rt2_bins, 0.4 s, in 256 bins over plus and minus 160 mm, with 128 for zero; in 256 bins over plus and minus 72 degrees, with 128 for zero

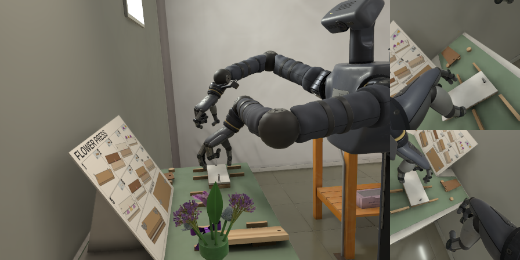R 558 -216 149, 0 0 -100, 81 58 0, 29, tips 16 17 107, 16 78 108, 6 43 74, -10 40 66, -21 39 60. L 533 -4 67, 0 -2 -100, -100 -3 0, 69, tips 15 -5 124, 24 -89 125, 6 -89 126, -10 -40 66, -22 -39 59. Base. Camera 546 1054 423, 5 -98 -21, -100 -3 -8

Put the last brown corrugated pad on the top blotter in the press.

0 128 128 128 128 128 128 178 128 128 128 128 128 128 128 128 128 128 128 128 128 128 128 128 128 139 128 128 128 71 128 128 128 128 128 128 128 128 128 128 128 128 128 128 128 128 128 128
